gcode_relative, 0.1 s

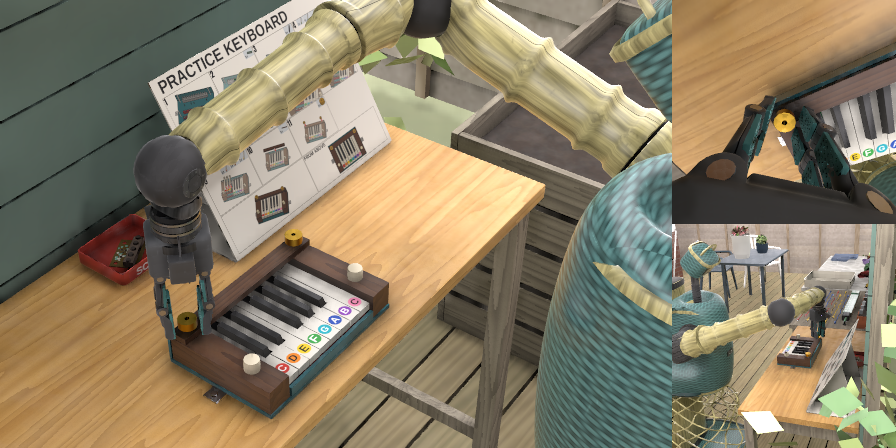R 603 282 83, 0 1 -100, -66 -75 0, 34. Camera -189 1018 1049, 47 -64 -61, -80 -60 0

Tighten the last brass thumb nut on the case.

G91 G1 X0.9 Y0.2 Z-0.1 A0.2 B-0.1 C11.5 S34.1
